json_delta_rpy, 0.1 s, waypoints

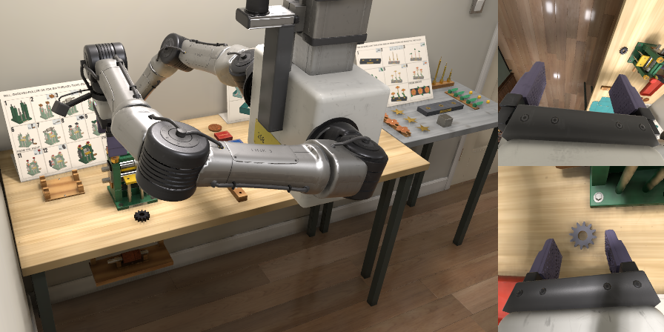R 250 -636 54, -12 63 -77, 98 18 -1, 65. L 440 -87 463, 0 0 -100, 0 -100 0, 94. Base. Camera 613 913 1043, -38 -75 -54, -91 41 7

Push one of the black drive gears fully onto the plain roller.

{"right": {"position": {"x": -1.0, "y": 15.8, "z": -18.0}, "rotation": {"roll": -0.2, "pitch": 0.1, "yaw": -0.2}}, "left": {"position": {"x": -0.1, "y": 0.0, "z": -0.4}}, "base": {"forward": 0.4, "left": 0.1, "turn_left": 0.0}}
